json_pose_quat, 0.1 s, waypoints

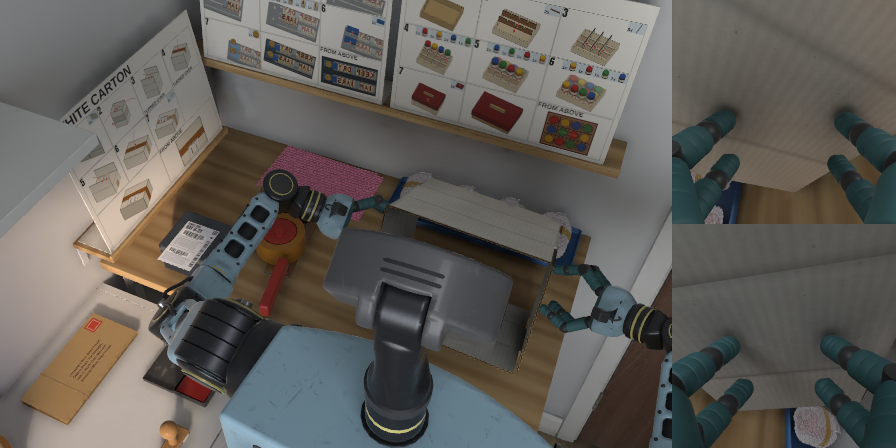R 562 -93 1027, 26 93 -27, 65 4 75, 56, tips 18 -39 131, 19 33 130, -19 32 131, -19 -32 131. L 536 227 1024, 28 -89 -36, -85 -6 -52, 70, tips 18 43 131, 19 -42 132, -19 -43 131, -19 42 131. Base. Camera -261 -110 1993, 59 33 -74, 48 -88 -1
{"right": {"position": [0.562, -0.093, 1.027], "rotation": [0.118, -0.362, -0.711, -0.591], "gripper": 0.056, "thumb": [0.018, -0.039, 0.131], "index": [0.019, 0.033, 0.130], "middle": [-0.019, 0.032, 0.131], "ring": [-0.019, -0.032, 0.131]}, "left": {"position": [0.536, 0.227, 1.024], "rotation": [0.189, 0.495, -0.658, 0.535], "gripper": 0.070, "thumb": [0.018, 0.043, 0.131], "index": [0.019, -0.042, 0.132], "middle": [-0.019, -0.043, 0.131], "ring": [-0.019, 0.042, 0.131]}, "base": [0.000, 0.000, 0.000]}

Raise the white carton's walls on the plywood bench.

{"right": {"position": [0.554, -0.088, 1.039], "rotation": [0.225, -0.446, -0.692, -0.521], "gripper": 0.061, "thumb": [0.018, -0.040, 0.132], "index": [0.019, 0.038, 0.131], "middle": [-0.019, 0.039, 0.132], "ring": [-0.019, -0.038, 0.131]}, "left": {"position": [0.529, 0.223, 1.037], "rotation": [0.293, 0.570, -0.616, 0.459], "gripper": 0.071, "thumb": [0.019, 0.043, 0.131], "index": [0.019, -0.043, 0.132], "middle": [-0.019, -0.042, 0.131]}}
